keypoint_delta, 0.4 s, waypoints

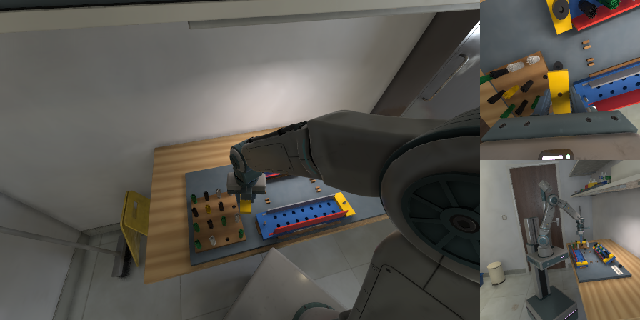R 19 549 286, 0 100 0, 100 0 -3, 35. Base. Head 40 50. Camera 671, 0 77 64, 100 0 0

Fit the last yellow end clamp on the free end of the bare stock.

R567514445510500487488500511 B500500500
